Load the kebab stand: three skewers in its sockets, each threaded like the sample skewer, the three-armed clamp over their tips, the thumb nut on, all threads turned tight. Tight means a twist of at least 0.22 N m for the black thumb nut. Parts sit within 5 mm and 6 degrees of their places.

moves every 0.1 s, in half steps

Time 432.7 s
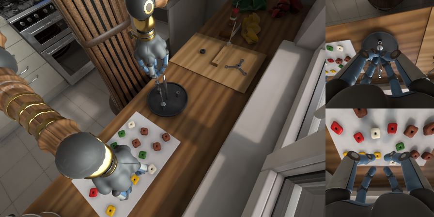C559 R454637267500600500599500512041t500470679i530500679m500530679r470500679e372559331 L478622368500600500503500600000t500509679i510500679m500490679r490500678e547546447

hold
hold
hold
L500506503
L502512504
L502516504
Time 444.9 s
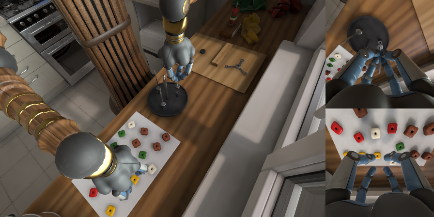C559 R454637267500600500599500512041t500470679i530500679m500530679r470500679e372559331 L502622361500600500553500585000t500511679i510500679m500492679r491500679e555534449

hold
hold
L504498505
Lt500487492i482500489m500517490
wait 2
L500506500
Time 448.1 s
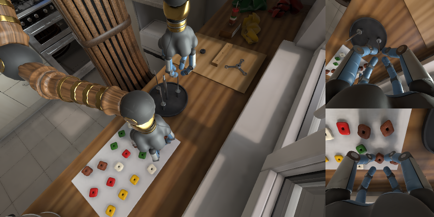C559 R477645295500600500599500512041t500469679i530500679m500530679r470500679e382568340 L504611362500600499561500579024t500522679i522500678m500478679r478500679e558529450

L537466520500536500500
L554484527502536501500
L562496533502536501500
L567500534500536500500
L568500535501534498500e524472542
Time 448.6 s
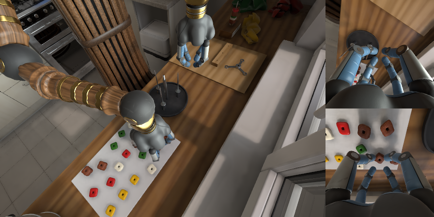C559 R477644295500600500599500512041t500469679i530500679m500530679r470500679e382568340 L520609370500600500584500554024t500522679i522500678m500478679r478500679e566522461

L567500534501534498500e523468539
L565500533500536500500
L567502534500536500500
L567500534500534500500
L567500534500534500500
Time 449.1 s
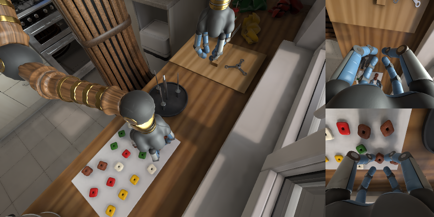C559 R477644295500600500599500512041t500469679i530500679m500530679r470500679e382568340 L539609379500600500598500522024t500522679i522500678m500478679r478500679e571515474

L567500534501536498500e512474534
L565500533501536498500e511476533
L565500533500536500500e510478534
L565502533500536500500e508482533
L567500534500534500500e506484532
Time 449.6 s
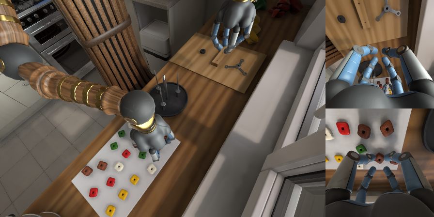C559 R477644295500600500599500512041t500469679i530500679m500530679r470500679e382568340 L558610388500600500599500487024t500522679i522500678m500478679r478500679e574508485

L565500533500534500500e506482529
L565500533498536499500
L567500534500536497500
L565500533501534498500
L562500530500534500500
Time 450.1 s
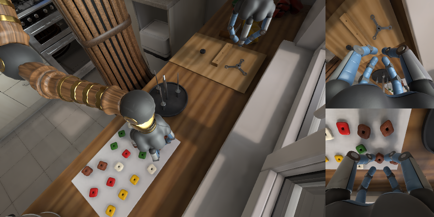C559 R477644295500600500599500512041t500469679i530500679m500530679r470500679e382568340 L577610397500600500589500455024t500522679i522500678m500478679r478500679e576504495

L554500527500530500500
L547498524501524498500e501490508
L530498517498518499500e502492501
L519498511498512499500
hold
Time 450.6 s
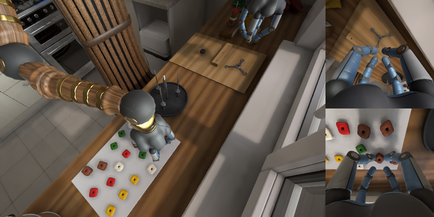C559 R477644295500600500599500512041t500469679i530500679m500530679r470500679e382568340 L587611402500600500579500439024t500522679i522500678m500478679r478500679e576502499

L500498503
hold
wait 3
L494496498
hold
hold
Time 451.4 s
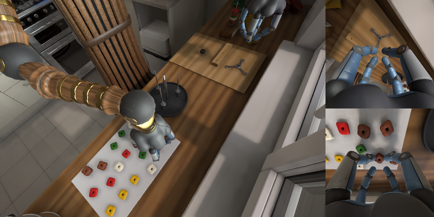C559 R477644295500600500599500512041t500469679i530500679m500530679r470500679e382568340 L587610402500600500579500439024t500522679i522500678m500478679r478500679e576501499

hold
Lt500504502i506500503m500495502r494500503
Lt500526507i532500509m500474507r468500509
Lt500550508i581500503m500446508r418500503
Lt500570501i602500484m500426500r397500484
Lt500553496i582500475m500442495r418500475
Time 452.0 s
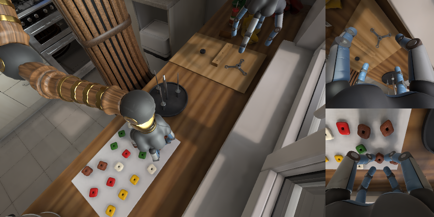C559 R477644295500600500599500512041t500469679i530500679m500530679r470500679e382568340 L587610402500600500579500439150t500585686i611500679m500415686r387500680e576501499

Lt500536492i548500475m500463491r453500475
Lt500518494r480500486
Li511500491r490500491
Lm500497499
Lt500499500r497500497
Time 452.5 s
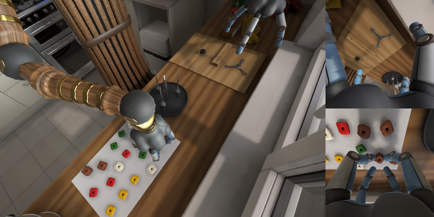C559 R477644295500600500599500512041t500469679i530500679m500530679r470500679e382568340 L587610402500600500579500439195t500611679i645500658m500391679r359500662e576501499

R497506500500498500500
R497522500500496500500 Lt500499500
R497532500500496500500
R499530502 Lr495500496
R498520503
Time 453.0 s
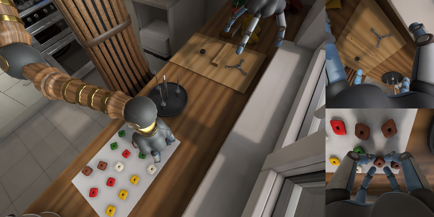C559 R477651295499600500599501514041t500469679i530500679m500530679r470500679e383568341 L587610402500600500579500439195t500610679i646500657m500390679r355500659e576501499

R498508503 Lr497500497
hold
hold
Rt500503500i498500500m500498500r502500500
Rt500506500i495500500m500495500r505500500
Ri495500500m500495500r505500500
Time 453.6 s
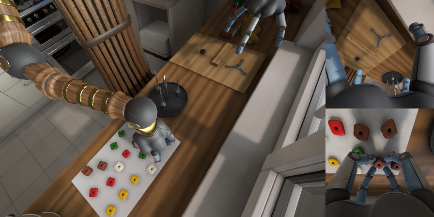C559 R477652295500600500599500514036t500472679i529500679m500529679r471500679e383569341 L587610402500600500579500439195t500610679i646500657m500390679r354500657e576501499

Rt500505500i495500500m500495500r505500500
Rt500503499i496500499m500496499r504500499
Rt500506497i492500496m500492496r508500496
R497496500t500507496i491500495m500491495r509500495
R497480500501504498500t500505497i493500496m500492496r508500496
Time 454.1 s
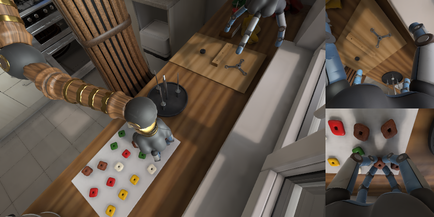C559 R477651295500600500599500515027t500477678i523500678m500524678r476500678e383569341 L587610402500600500579500439195t500610679i646500657m500390679r354500657e576501499

R497462500501508498500t500505497i493500496m500492496r508500496
R498448506500518500500t500504498i494500497m499494497r506500497
R499442512500530500500m499493497r507500497
R501442518500536500500t500505498i493500497m499492496r508499496e504498498
R501446526500536500500t500506498i492500497m499491496r509499496
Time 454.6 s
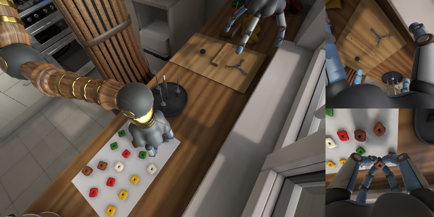C559 R477638298501600499600499493026t500477678i523500677m500523678r477500678e381569342 L586610402500600500579500439195t500610679i646500657m500390679r354500657e576501499

R502450534502536501500t500507497i491500496r510500495
R505454544502536501500
R507458552502536501500m500491496
R506460556500536500500
R507464558500536500500
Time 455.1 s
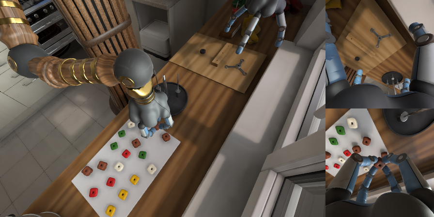C559 R479625310501600499591499459026t500478678i523500678m500523678r477500678e382574348 L587610402500600500579500439195t500610679i646500657m500390679r354500657e576501499

R507464558502536501500
R506464559502536501500
R506464559502536501500
R507464558500536500500e520508517
R507462558500536500500e512496497
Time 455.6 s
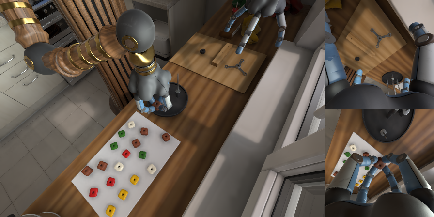C559 R481615326501600499571499430026t500478678i523500678m500523678r477500678e386579356 L587610402500600500579500439195t500610679i646500657m500390679r354500657e576501499

R507464555502532501500e501482471
R503468550502530501500e497472456
R502476538503524500500e497474460
R502480528503518500500i491501496m499491496r509499496e500478470
R500486520503512500500e504484478 L497498500
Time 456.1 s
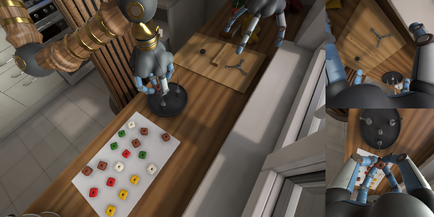C559 R483607338500600499550499414026t500478678i523500678m500523678r477500678e385574348 L587610402500600500579500439195t500610679i646500657m500390679r354500657e576501499

R498492513502506501500e505490486
R498496506500504500500t500505497i493501496m499492496r508499496e503494492
Rt500504498i495500498m499494498r506499498
Rm499494497r506499497
hold
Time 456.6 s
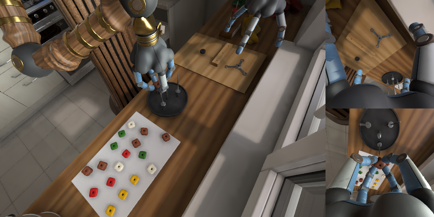C559 R483607340500600499547499412026t500478678i523500678m500523678r476500678e386573347 L587611402500600500579500439195t500610679i646500657m500390679r354500657e576502499

hold
hold
R497498500
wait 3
R498500503
R499502509e502494494
R500504510e501492491
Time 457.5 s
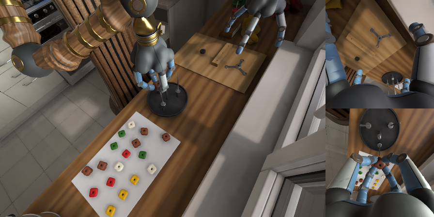C559 R484607341500600500547500412026t500477678i523500678m500523678r476500678e385573347 L587611402500600500579500439195t500610679i646500657m500390679r354500657e576502499

R500504510e501494491
R499504509e502496494
R498506506e502496494
R500506507e500494493
R500506507e500494493
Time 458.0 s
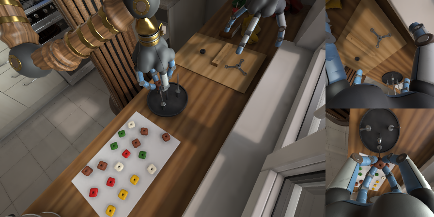C559 R484609343500600500547500412026t500477678i523500678m500523678r476500678e385572345 L587611402500600500579500439195t500610679i646500657m500390679r354500657e576502499

R498508503e499494494
R496510502e498496493
R494510501e498496493
R496510499e499496494
R497506500e501496496
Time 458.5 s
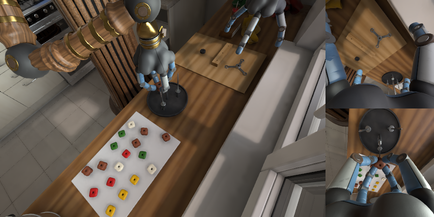C559 R484612344500600500547500412026t500477678i523500678m500523678r476500678e384571344 L587611402500600500579500439195t500610679i646500657m500390679r354500657e576502499

hold
hold
R499522502i494499497m500494497r506501497e497492490
R499550502e491490486
R497574500e488500499
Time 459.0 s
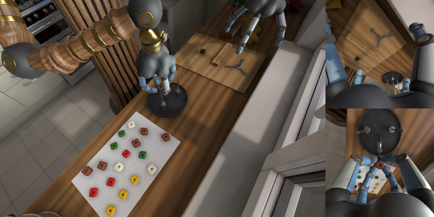C559 R485618344500600500547500412026t500477678i523500678m500523678r476500678e383570343 L587611402500600500579500439195t500610679i646500657m500390679r354500657e576502499

R497588500t500506497i492500496m500493497r508500497e490514517
R496584502t500507497i491500496m500491496r509500496e493518522
R496572502e496516519
R497552500m499491496r509499496
R497534500
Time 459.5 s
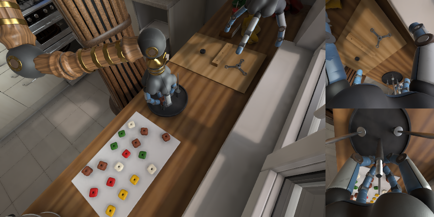C559 R485639344500600500547500412026t500478678i523500678m500523678r477500678e380574348 L587611402500600500579500439195t500610679i646500657m500390679r354500657e576502499

R497516500
Rt500504498i494500498m499495498r506499498
hold
Ri495500497
Rt500503498i496500498m500496498r504500498 Lt500497500m500503500
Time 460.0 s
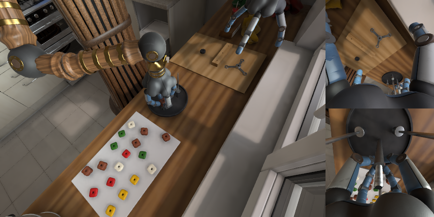C559 R485641344500600500547500412026t500478678i523500678m500524678r476500679e380575349 L587611402500600500579500439195t500610679i646500657m500390679r354500657e576502499

R497500500t500501499i499500499m500498499r502500499 Lt500491500m500509500
Rt500499500i501500500m500501500r499500500 Lt500488500m500512500
Rt500499500i501500500m500501500r499500500 Lt500490500m500511500
R497498500t500498500i502500500m500502500r498500500 Lt500493500m500511500
R497496500t500498500i502500500m500502500r497500500 Lt500495500m500511500
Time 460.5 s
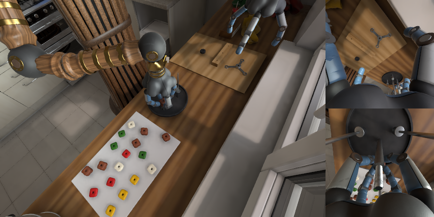C559 R485641344500600500547500412030t500475679i525500678m500525679r475500679e380575349 L587611402500600500579500439170t500595679i646500657m500406679r354500657e576502499

R497492500t500495500i505500500m500505500r495500500 Lt500495500m500511500
R497472500t500495500i505500500 Lt500494500m500511500
R497448500 Lt500492500m500511500
R497424500e509480474 Lt500492500m500512500
R497406500r499500500e514470463 Lt500492500m500512500
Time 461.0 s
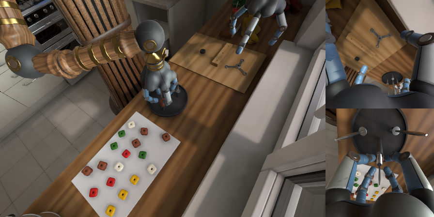C559 R485630344500600499547499412041t500470679i530500678m500530679r470500679e380573346 L587611402500600500579500439141t500584679i646500657m500423679r354500657e576502499

R497406498e513454448 Lt500492500m500512500
R495416496502502501500e511440434 Lt500492500m500512500
R491438491502508501500e505442439 Lt500492500m500512500
R483462483502514501500e493452452 Lt500492500m500512500
R470486463503522500500e472454457 Lt500490500m500511500
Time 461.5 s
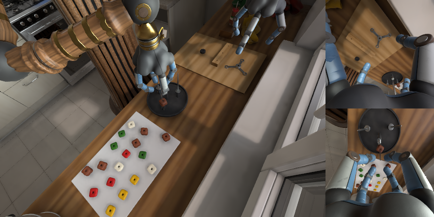C559 R483611342500600499542499409041t500470679i530500678m500530679r469500679e380560332 L587611402500600500579500439110t500572679i646500657m500442679r354500657e576502499

R457508447503528500500e456458463 Lt500488500m500506500
R447534434502528501500e446482485 Lt500488500m500504500
R445554430500526500500e447508508 Lt500488500
R448568435500524500500e451520519 Lt500499499i499500501m500504499r501500501
R452572440500522500500e461522523 Lt500496499i496500504m500510498r504500504
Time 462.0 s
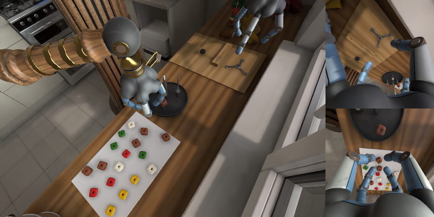C559 R470622325500600500518500402041t500470679i530500678m500530679r469500679e366557330 L586610402500600500579500439086t500555679i646500657m500449679r354500657e576502499

R454572444500522500500e468520524 Lt500495500i500499500m501500500r500500501
R459572450498522499500e476520522 Lt500494499i499500501m500504499r501500501
R472566467498520499500 Lt500497501i501500499m500495501r499500499
R484554481498516499500e502530528 Li503500497
R492538494e508526526 Lt500500501r498500498
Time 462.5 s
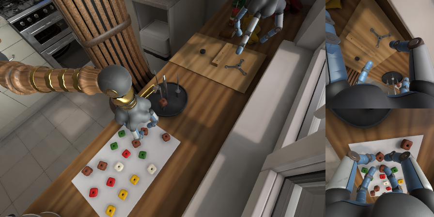C559 R462641313500600501498501400041t500470679i530500678m500530679r469500679e360564337 L586610402500600500579500439080t500551679i643500660m500451679r356500659e576502499

R497524500497504500500
R499510502 Lr497500497
R499502502500500500500 Li504500496
hold
hold
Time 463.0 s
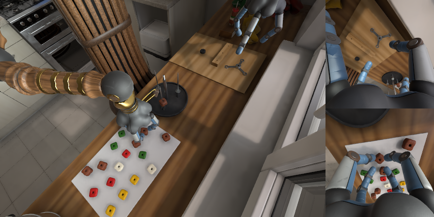C559 R462644313500600500497500400041t500470679i530500678m500530679r469500679e361566339 L587611402500600500579500439081t500551679i643500660m500450679r356500660e576502499

R498516503498496499500
R498532503
R499534502500498500500
R498524499500498500500
R497512500
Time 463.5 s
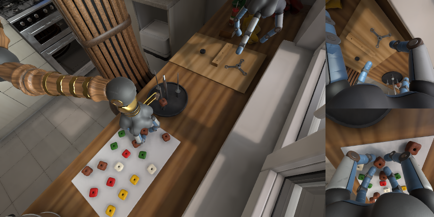C559 R462651313500600500499500400041t500470679i530500678m500530679r469500679e362567340 L587610402500600500579500439081t500551679i643500660m500450679r356500660e576502499

R497502500
hold
hold
Rt500502500i498500500m500498500r503500500
Rt500504500i496500500m500496500r505500500
Rt500504500m500496500r505500500
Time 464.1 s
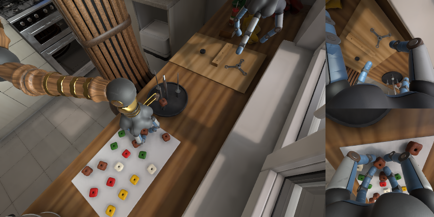C559 R462652313500600500499500400037t500472679i529500678m500529679r471500679e362568341 L587610402500600500579500439081t500551679i643500660m500450679r356500660e576502499

Rt500504500i496500500m500495500r505500500
Rt500504500i496500500m500495500r504500500
Rt500499500i500500501m500499500r501500500
Rt500503498i496500498m500495497r505500497
Rt500506497i492500495m500491495r510500495
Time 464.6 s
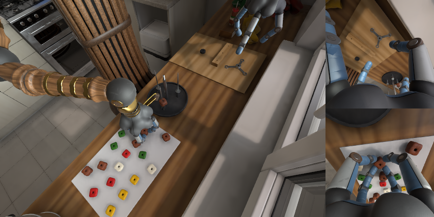C559 R462652313500600500499500400030t500475678i525500679m500524679r476500679e362568341 L586610402500600500579500439081t500551679i643500660m500450679r356500660e576502499

R499494502i491500495m500491495r510500495
R499474502500502500500m500492496e501490488
R500448503500506500500i493500497e499486484
R510422507500512500500e506486485
R523408517500518500500i492500497e520488483
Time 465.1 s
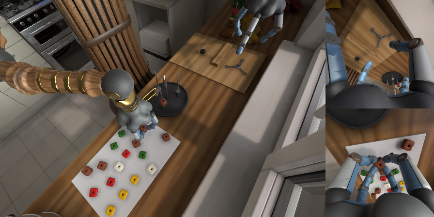C559 R463641314501600500494500400027t500477678i524500677m500523677r477500678e361566338 L586610402500600500579500439081t500551679i643500660m500450679r356500660e576502499

R538408526502520501500t500506497i491500496m500491496r510501495e539488481
R554414535502520501500e557490483
R564422544500520500500i492500496e569490484
R567430554500520500500e574490487
R566438563500522500500e576490491
